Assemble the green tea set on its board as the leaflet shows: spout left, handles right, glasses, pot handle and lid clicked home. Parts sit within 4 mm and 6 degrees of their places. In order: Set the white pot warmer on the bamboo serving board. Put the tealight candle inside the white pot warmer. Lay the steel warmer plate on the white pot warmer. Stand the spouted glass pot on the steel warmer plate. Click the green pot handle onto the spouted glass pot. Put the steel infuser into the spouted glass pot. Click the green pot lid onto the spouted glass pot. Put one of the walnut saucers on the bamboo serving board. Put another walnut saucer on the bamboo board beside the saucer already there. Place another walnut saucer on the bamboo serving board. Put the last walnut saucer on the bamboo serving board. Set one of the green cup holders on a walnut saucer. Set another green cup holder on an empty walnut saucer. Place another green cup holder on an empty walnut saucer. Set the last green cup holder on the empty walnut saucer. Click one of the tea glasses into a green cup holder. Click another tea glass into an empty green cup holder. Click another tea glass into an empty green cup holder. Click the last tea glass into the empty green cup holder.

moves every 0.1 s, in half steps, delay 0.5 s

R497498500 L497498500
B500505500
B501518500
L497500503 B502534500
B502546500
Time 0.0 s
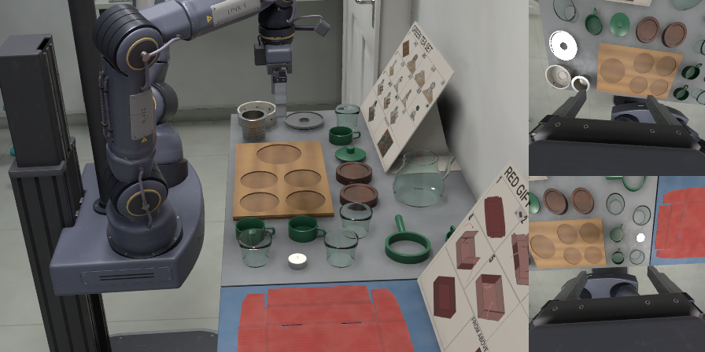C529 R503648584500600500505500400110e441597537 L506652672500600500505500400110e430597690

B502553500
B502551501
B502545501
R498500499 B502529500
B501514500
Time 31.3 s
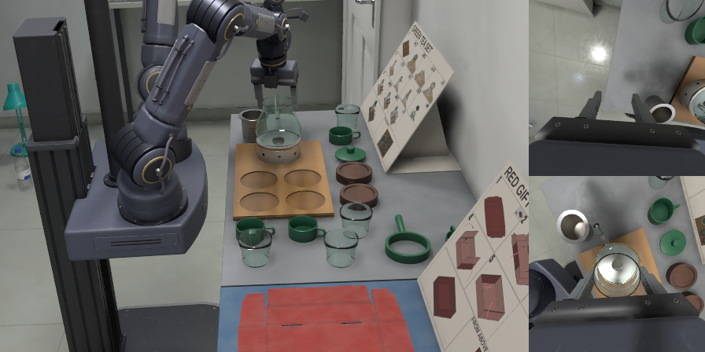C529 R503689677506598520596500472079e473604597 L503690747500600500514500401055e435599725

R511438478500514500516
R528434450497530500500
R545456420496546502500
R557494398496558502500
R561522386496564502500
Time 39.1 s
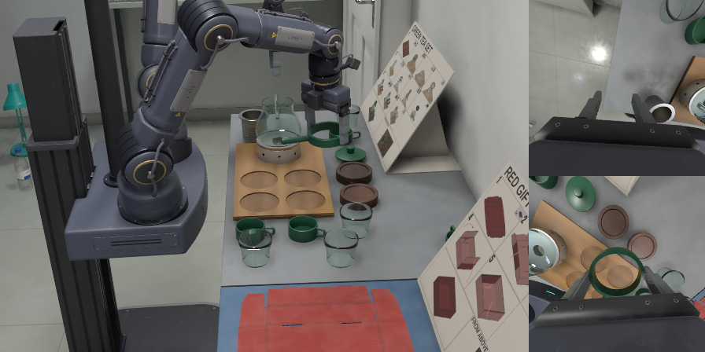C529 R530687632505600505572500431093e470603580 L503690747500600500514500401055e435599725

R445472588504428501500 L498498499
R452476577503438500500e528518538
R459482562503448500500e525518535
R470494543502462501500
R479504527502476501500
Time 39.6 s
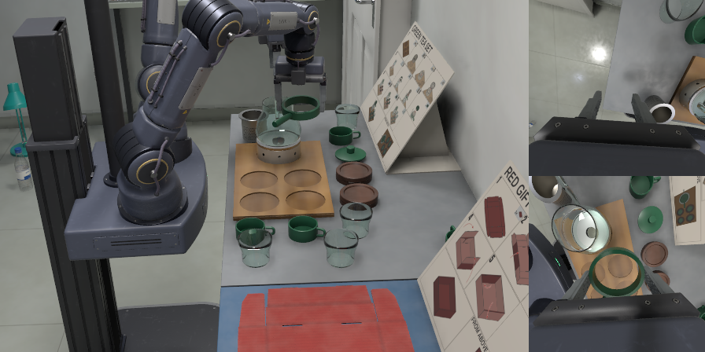C529 R516680656501600509600500491093e473604587 L503690747500600500514500401055e435599725

R490508512502490501500
R495506503503496500500
R498504499
hold
hold
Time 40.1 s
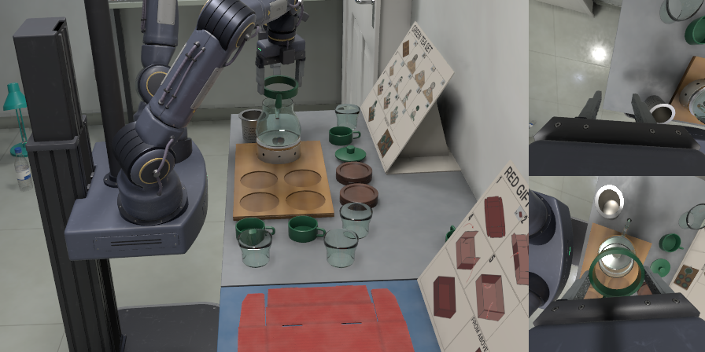C529 R504675675494599510589501545092e479608597 L503690747500600500514500401055e434599725

hold
hold
hold
hold
hold
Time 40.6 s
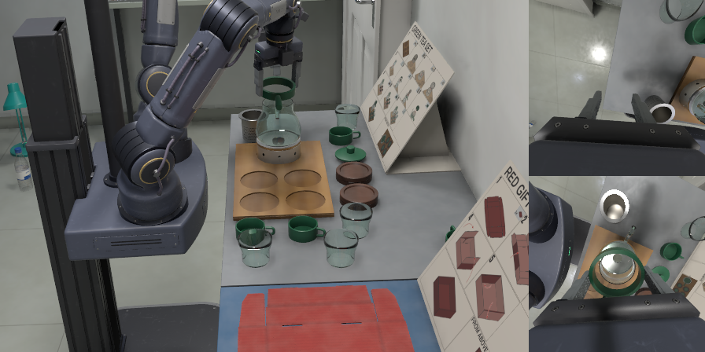C529 R503677677494599511588500548092e480608597 L503690747500600500514500401055e434599725

hold
R498500496
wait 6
R500510497498500499500
R501522496
R500526494
R498524496501500498500
R497514500
R496506502498500499500
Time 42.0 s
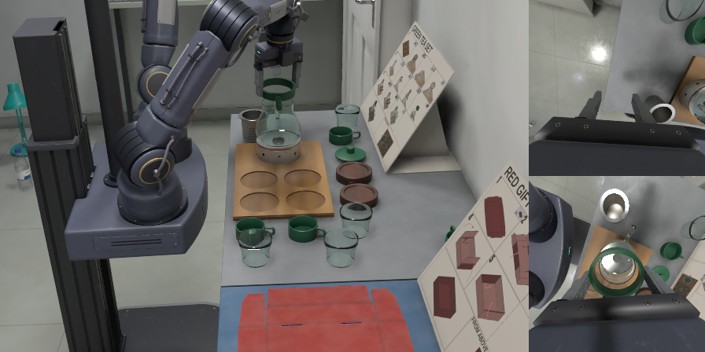C529 R503678676494599511588500548092e480609597 L503690747500600500514500401055e434599725

R497506500493500496500
R498510499490500494500
R498508499
R498502499497500497500
hold
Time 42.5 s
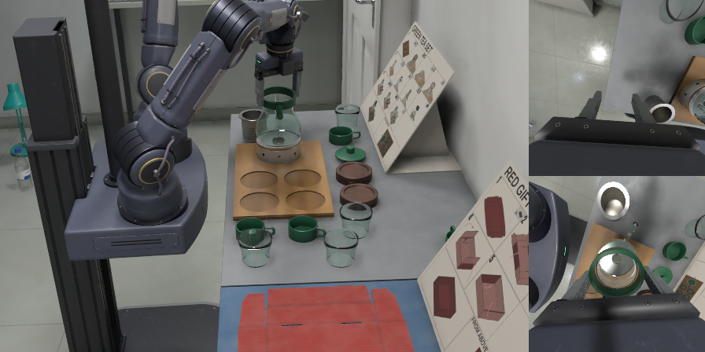C529 R503683676495599510588500548092e481609598 L503690747500600500514500401055e434599725

hold
R498504496494500498500
R498512496491500495500
R498520499493500496500
R498528499497500497500
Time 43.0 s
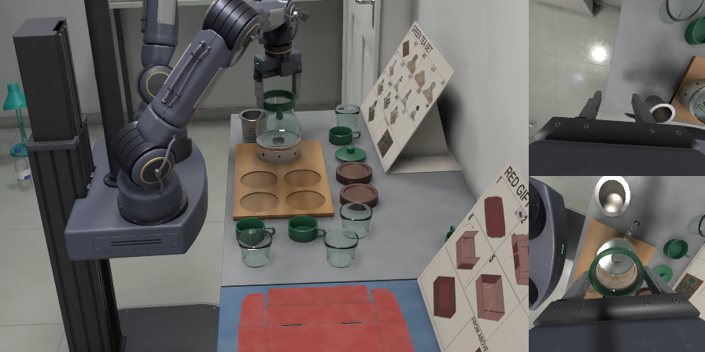C529 R503685677498600505588499548092e481609601 L503690747500600500514500401055e434599725

R497528497498500499500
R497522497
R497518497
R497516497
R497508497
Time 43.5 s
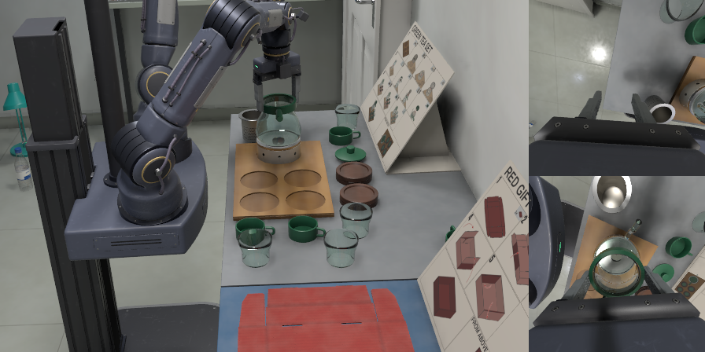C529 R503689677500600500588500548092e481610604 L503690747500600500514500401055e434599725

R497498497
R497496497
hold
hold
hold
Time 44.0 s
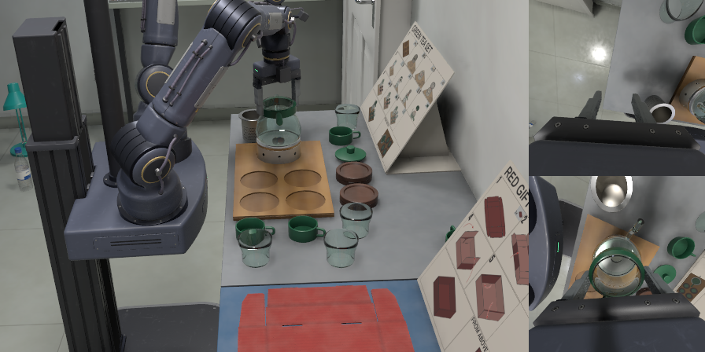C529 R503690677500600500588500548092e481610604 L503690747500600500514500401055e435599725

hold
hold
R498498499500500500511
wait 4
R500498497
R500486494 L493500486500506500540
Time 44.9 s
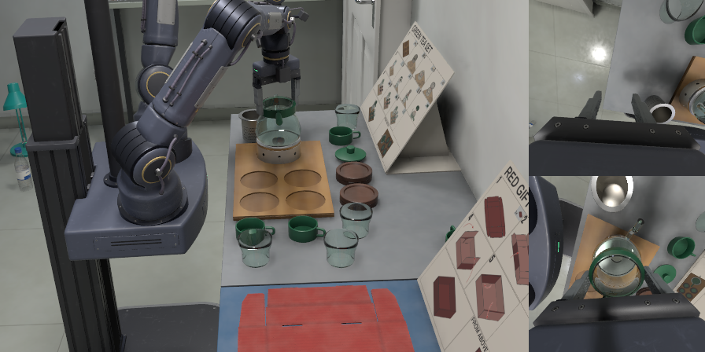C529 R503690676500600500588500548092e481610604 L503690747500600500514500401055e434599725

R501464493500504500500 L483504464500518500540
R508448472500516500500 L471508435501532498540
R519448442500536500500 L460514409501546498540
R531458413501554498500 L453516396500554500540
R538468395500566500500 L448518389500558500528
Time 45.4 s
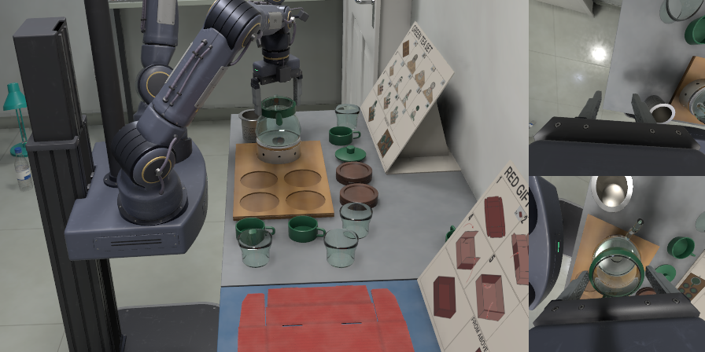C529 R503689676500600500588500548103e481610604 L502690747500600500512500401055e434599725

R540480389500568500500 L455516400500554500500
R542490388500570500500 L461516416499546502500
R542500388500570500500 L472516438499532502500
R542512388499570502500 L482516463500518500500
R540522389500570500500 L492514482498508499500
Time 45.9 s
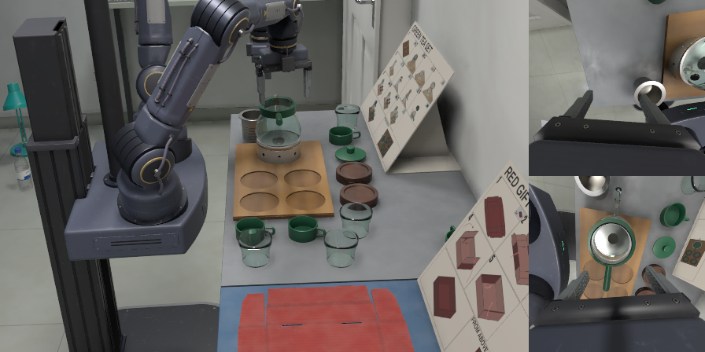C529 R510677660501600500599499513103e474604592 L492694724501600501471501404100e423597723

R538530392500568500500 L497510492
R538534395498566499500 L497506497
R534536405498558499500 L498502499500500500500
R526534427500544500500
R515532458500526500500
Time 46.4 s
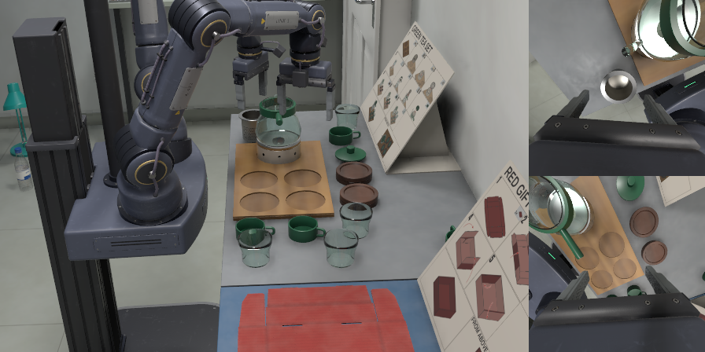C529 R521679631500600500587500451103e466602579 L486699710501600500447501415100e421597723

R507524480498514499500
hold
R498500499500500500500
hold
hold
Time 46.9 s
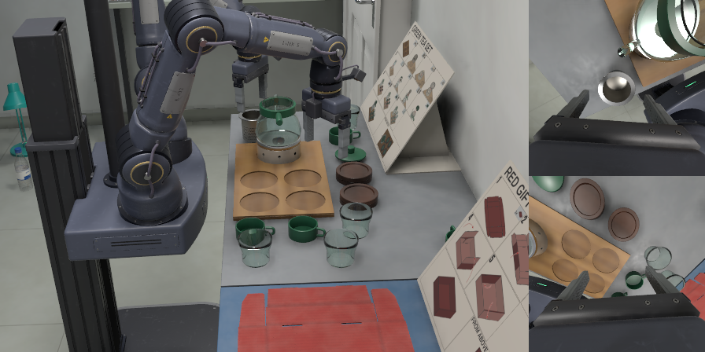C529 R530688610500600500556500417103e465602574 L486700709500600500447500415100e422597723

hold
hold
R499498502 L499500502
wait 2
R497500500
hold
L497502500
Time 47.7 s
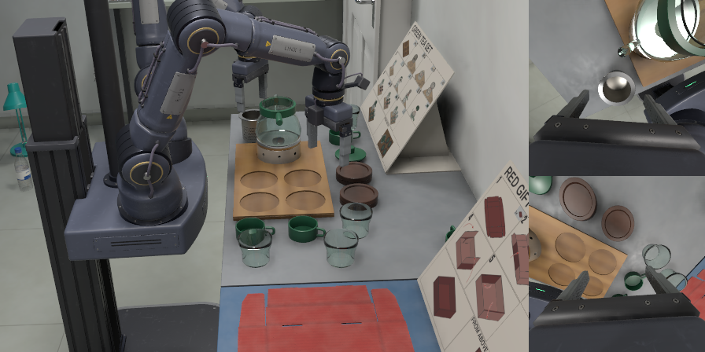C529 R530690609500600500554500416103e466603574 L486700709500600500447500415100e422597723

L498518499
L498534499
L498538499500500503500
L498530499
L498516499
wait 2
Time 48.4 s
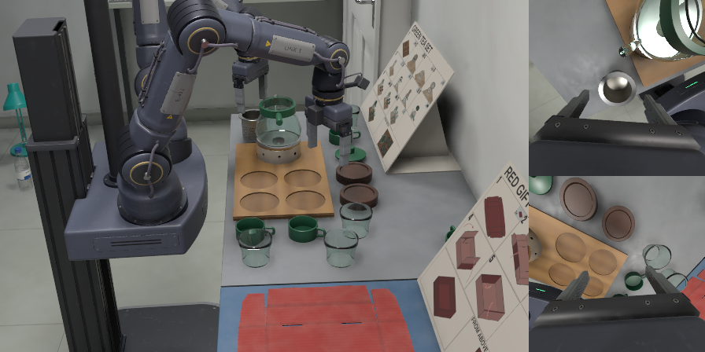C529 R530690609500600500555500416103e466603574 L486702710500600500447500415100e425597723

L500498500500500497470
hold
L497500500500500500500
hold
hold
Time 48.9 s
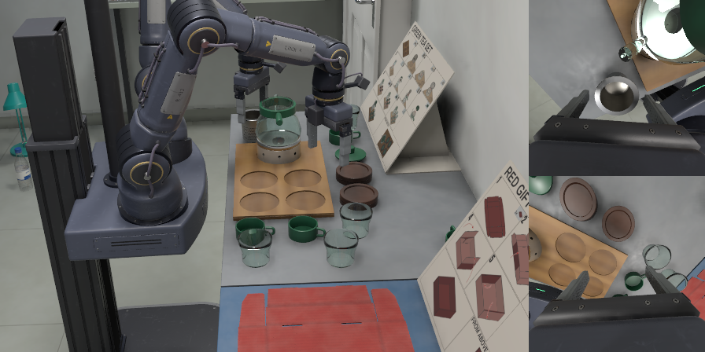C529 R530690609500600500554500416103e466603574 L486708709499600500447500415100e429598723

hold
hold
hold
hold
hold
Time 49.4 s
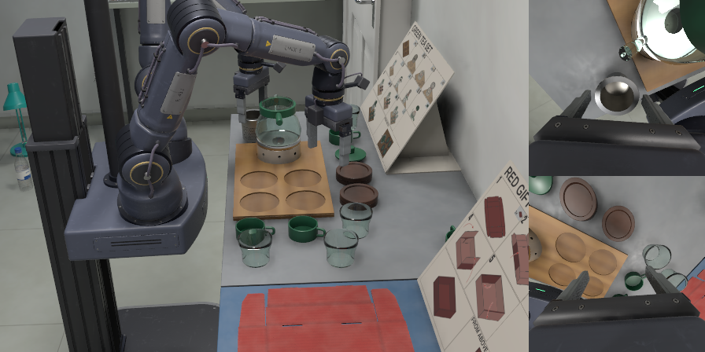C529 R530690609500600500554500416103e466603574 L486708709500600500447500415081e429598723

L498472499
L498440499
L500404500
L498384499
L500370497
L504372490
L516386466
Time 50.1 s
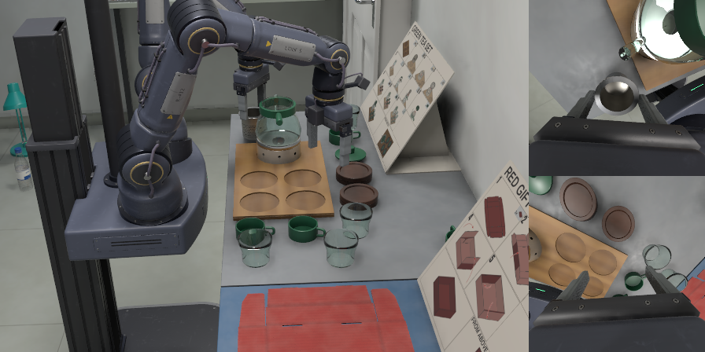C529 R530690609500600500554500416103e466603574 L486702709500600500447500415080e424597723

L531404437
L543438410
L551466393
L551486393
L543496408
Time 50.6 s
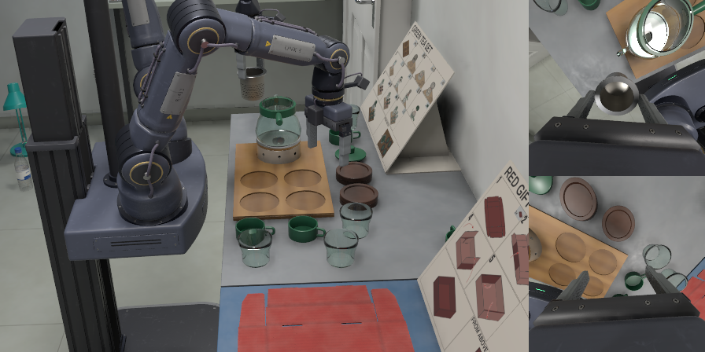C529 R530690609500600500554500416103e466603574 L488670706500600500447500415080e412598723

L529504436
L516510463
L507510482
L502508494
L498506499
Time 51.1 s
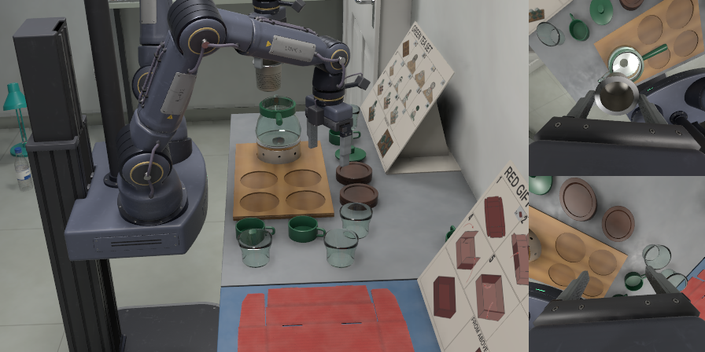C529 R530690609500600500554500416103e466603574 L499661684499600500447500415080e429597722

hold
hold
hold
hold
hold
